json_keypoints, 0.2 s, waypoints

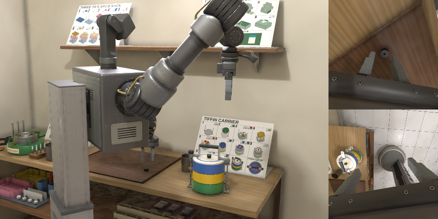R 414 -263 516, 0 0 -100, -64 -77 0, 110. L 395 378 83, 0 0 -100, -98 22 0, 38. Camera -431 -1314 715, 47 86 -19, 88 -48 0
{"right": {"points": [413.6, -263.4, 635.6, 455.4, -213.1, 515.8, 371.7, -312.6, 515.4]}, "left": {"points": [395.6, 377.7, 202.8, 367.0, 383.9, 82.8, 423.8, 371.4, 82.7]}}

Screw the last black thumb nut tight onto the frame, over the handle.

{"right": {"points": [413.9, -262.7, 635.2, 454.9, -212.9, 514.9, 372.3, -313.3, 515.4]}, "left": {"points": [391.3, 389.5, 186.9, 362.0, 390.6, 66.9, 420.1, 388.0, 66.8]}}
